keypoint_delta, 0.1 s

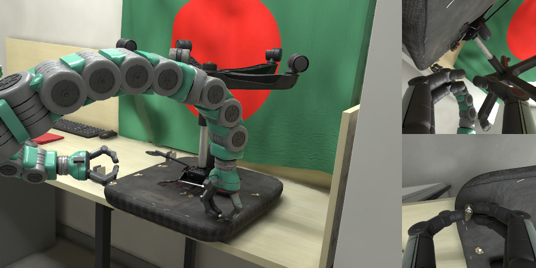R 93 519 1114, 0 100 0, -79 0 61, 13, tips 0 -15 129, 12 14 130, -12 14 130. L -223 439 1271, 98 -1 22, -16 -70 70, 11, tips 0 15 130, 12 -13 131, -12 -14 131. Camera 591, 2 25 97, 100 -7 0

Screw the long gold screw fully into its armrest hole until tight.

R498499501510501515488501484t500500500i500499499m500500500 L500500500501503497499497503t500500500i500500500m500500500
